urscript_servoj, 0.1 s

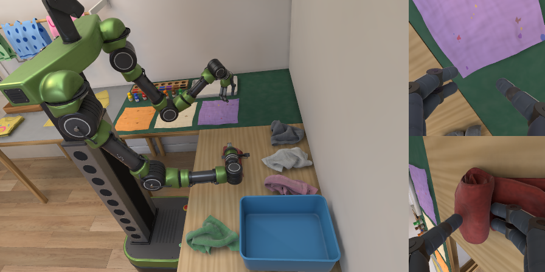R joints -9 16 68 86 -88 84, 526 66 46, -10 71 -69, 10 -69 -72, 36, tips 0 -28 145, 12 26 147, -12 26 147. L joints 22 13 112 -21 -90 -152, 516 435 151, 0 0 -100, 56 83 0, 49, tips 0 34 145, 12 -32 147, -12 -33 147. Torso joints 628. Base. Camera 651 -893 1062, -18 73 -66, 98 9 -17
servoj([-0.1633, 0.2845, 1.1908, 1.5068, -1.5396, 1.4718]) # right
rq_move(181) # right
set_thumb([0.000, -0.028, 0.145]) # right
set_index([0.012, 0.026, 0.147]) # right
set_middle([-0.012, 0.026, 0.147]) # right
servoj([0.3769, 0.2218, 1.9512, -0.3672, -1.5659, -2.6548]) # left
rq_move(155) # left
set_thumb([0.000, 0.034, 0.145]) # left
set_index([0.012, -0.032, 0.147]) # left
set_middle([-0.012, -0.033, 0.147]) # left
set_torso([0.628])
set_base([0.000, 0.000, 0.0000])

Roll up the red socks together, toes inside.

servoj([-0.1823, 0.2780, 1.2666, 1.3990, -1.5275, 1.5513]) # right
rq_move(163) # right
set_thumb([0.000, -0.032, 0.145]) # right
set_index([0.012, 0.031, 0.147]) # right
set_middle([-0.012, 0.030, 0.147]) # right
rq_move(154) # left
set_index([0.012, -0.033, 0.147]) # left
set_middle([-0.012, -0.032, 0.147]) # left
set_base([0.000, 0.000, 0.0005])
